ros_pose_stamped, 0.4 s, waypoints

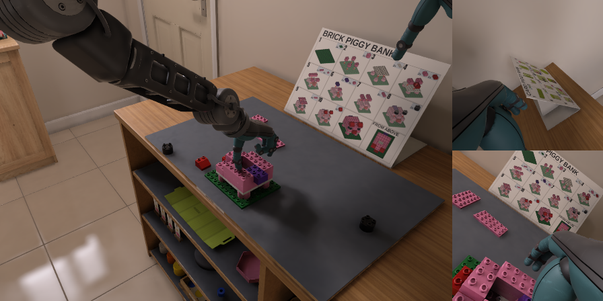R 158 -118 96, -1 7 -100, 1 100 7, 75, tips 15 2 124, 24 91 125, 7 92 125, -10 40 66. L 459 -29 407, 0 0 -100, -100 0 0, 96, tips 15 12 123, 21 -106 124, 4 -106 125, -13 -107 122. Base. Camera 680 -590 614, -66 49 -58, 60 80 -1
right_pose: {position: {x: 0.1580, y: -0.1179, z: 0.0963}, orientation: {x: -0.006, y: -0.999, z: -0.034, w: 0.003}}
right_gripper: {position: 0.0748}
right_thumb: {thumb_x: 0.0154, thumb_y: 0.0017, thumb_z: 0.1238}
right_index: {index_x: 0.0238, index_y: 0.0913, index_z: 0.1254}
right_middle: {middle_x: 0.0065, middle_y: 0.0917, middle_z: 0.1254}
right_ring: {ring_x: -0.0103, ring_y: 0.0403, ring_z: 0.0658}
left_pose: {position: {x: 0.4589, y: -0.0293, z: 0.4071}, orientation: {x: 0.707, y: -0.707, z: 0.000, w: 0.000}}
left_gripper: {position: 0.0960}
left_thumb: {thumb_x: 0.0151, thumb_y: 0.0120, thumb_z: 0.1231}
left_index: {index_x: 0.0211, index_y: -0.1057, index_z: 0.1242}
left_middle: {middle_x: 0.0040, middle_y: -0.1062, middle_z: 0.1253}
left_ring: {ring_x: -0.0125, ring_y: -0.1069, ring_z: 0.1216}
base: {forward: 0.0000, left: 0.0000, turn_left: 0.000}

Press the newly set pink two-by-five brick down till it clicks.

right_pose: {position: {x: 0.1577, y: -0.1201, z: 0.0823}, orientation: {x: -0.006, y: -0.999, z: -0.035, w: 0.002}}
right_gripper: {position: 0.0750}
right_thumb: {thumb_x: 0.0144, thumb_y: 0.0017, thumb_z: 0.1248}
right_index: {index_x: 0.0238, index_y: 0.0911, index_z: 0.1260}
right_middle: {middle_x: 0.0058, middle_y: 0.0917, middle_z: 0.1254}
right_ring: {ring_x: -0.0103, ring_y: 0.0403, ring_z: 0.0659}
left_pose: {position: {x: 0.4588, y: -0.0289, z: 0.4063}, orientation: {x: 0.707, y: -0.707, z: 0.000, w: 0.000}}
base: {forward: -0.0001, left: 0.0000, turn_left: 0.000}
